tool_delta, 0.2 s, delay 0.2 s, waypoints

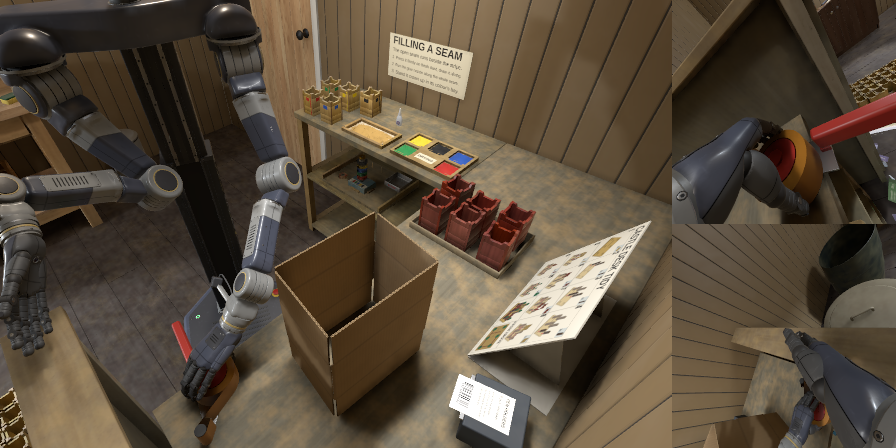R -465 488 387, 95 19 -25, -32 48 -82, 30, tips 56 104 74, 27 144 97, 4 153 102, -18 145 98, -39 123 85. L -316 823 405, -14 98 -16, 65 22 73, 96, tips 16 11 123, 21 -108 123, 4 -106 125, -12 -104 122, -28 -100 104. Base. Camera 862, -2 67 74, 100 3 0

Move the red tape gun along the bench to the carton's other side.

R500499500500500500499t500500500i500500500m500500500r500500500 L500499500499500500500t500502500i500498499m500499500r500498500l500499499 B501501500
